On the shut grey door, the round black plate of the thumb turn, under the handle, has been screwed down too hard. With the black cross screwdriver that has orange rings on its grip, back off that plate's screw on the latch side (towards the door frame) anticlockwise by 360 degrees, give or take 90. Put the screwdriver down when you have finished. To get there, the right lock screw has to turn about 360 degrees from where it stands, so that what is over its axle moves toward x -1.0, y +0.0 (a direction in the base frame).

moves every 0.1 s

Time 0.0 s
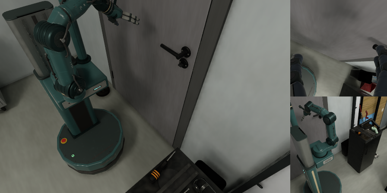C551 R478617463551573546585466460106t500437622i510562623m490562623e421590389

R499500500
R500500499
R503503497499501501500
R510508493497502503500
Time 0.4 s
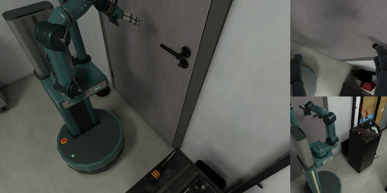C551 R479618463550574545585466460106t500437622i510562623m490562623e421590389

R518514488496503505500
R525520483495504507500
R530525476495505509500
R535529469496506511500
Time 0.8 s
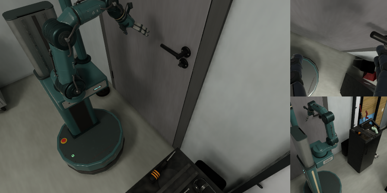C551 R491628454543583536586474457106t500437622i510562623m490562623e426591393

R539532460497507512500
R542535451500507513500
R542537441503507514500e535517494
R541537432507507512500e537521484
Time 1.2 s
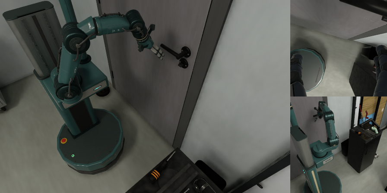C551 R510644432528590533585493448106t500437622i510562623m490562623e438595394

R537537422511508509500e534523472
R532535413515509506500e530525461
R525532405517510501500e523529451
R516529400518511496500e513529445
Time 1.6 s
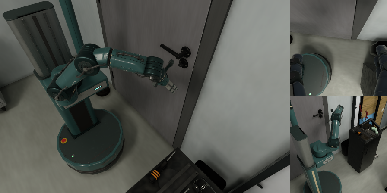C551 R525659393527582550577513438106t500437622i510562623m490562623e452606378

R505527396518513491500e503531440
R496524394516514486500
R485520395513516483500
R476517400509516482500
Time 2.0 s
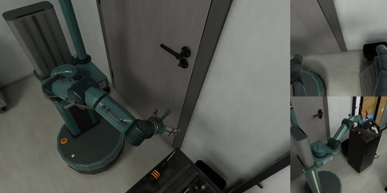C551 R525668353549564559567516427106t500437622i510562623m490562623e450621352

R469515409506516481500
R464513419504516482500e468526462
R463510431501515484500e469520471
R466508445500513487500e473518478
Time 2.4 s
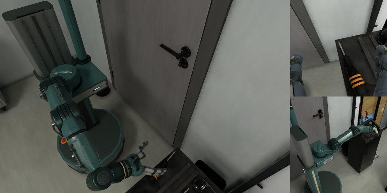C551 R510674313578541547549505413106t500437622i510562623m490562623e437632334

R472506459499511490500
R480504474499507493500
R489501487499504496500
hold
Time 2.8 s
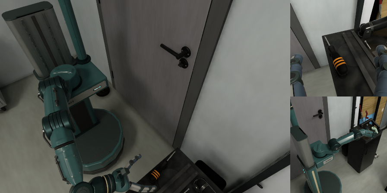C551 R503675302586534539541500409106t500437622i510562623m490562623e429637329

hold
hold
hold
R499499502
hold
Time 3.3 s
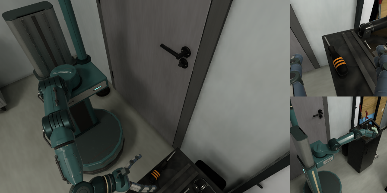C551 R503675303586534539541500409106t500437622i510562623m490562623e429637329

R499499502
hold
hold
hold
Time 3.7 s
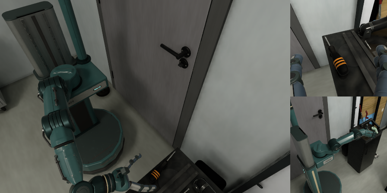C551 R503675303586534539541500409106t500437622i510562623m490562623e429636329

R499502501e501504500
R499507501e500509500
R500509501e501511500
R500506501e501508500
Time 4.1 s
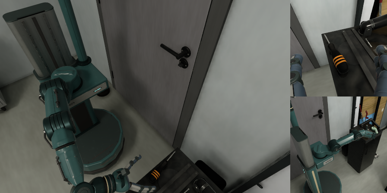C551 R503678303586534539541500409106t500437622i510562623m490562623e429639329

hold
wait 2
Rt500501500i500499500m500499500
R501501502t500509500i500491500m500491500
R503503503t500512500i500488500m500488500
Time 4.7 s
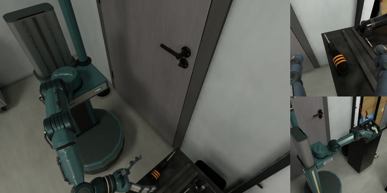C551 R503679303586534539541500409106t500439623i510560624m490560624e429640329

R505506504t500511500i500489500m500489500
R507507504t500508499i500490499m500490499
R507507504t500507500i500489500m500489500
R506507504t500506500i500489500m500489500
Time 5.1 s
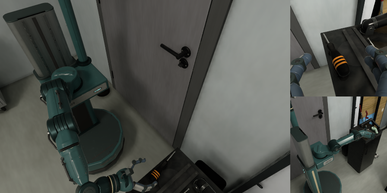C551 R506682304586534539541500409082t500451622i510547623m490547623e431642330

R506507504t500506500i500488500m500488500
R506508504t500507500i500489500m500489500
R505508504t500507500i500496500m500496500
R504509504t500508500i500495500m500495500
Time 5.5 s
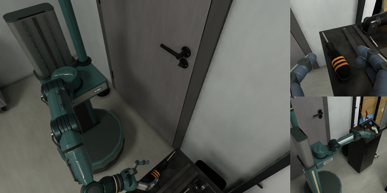C551 R509686306586534539541500409060t500459623i510533623m490533623e433644330

R504509503t500508500
R504509502t500499500
R503510502t500508499i500490499m500490499
R501510502t500502500i500499500m500499500
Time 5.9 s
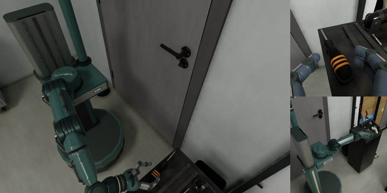C551 R511690307586534539541500409052t500464623i510531623m490531623e435647330

R501510502t500511498i500493499m500493499
R501509501t500501500i500504500m500504500
R500508501
R499507501
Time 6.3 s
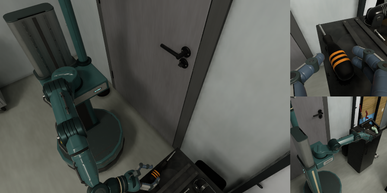C551 R511695307586534539541500409044t500470622i510528623m490528623e436651330

R499506501
R499505501
R499503501
R499502501500499500500
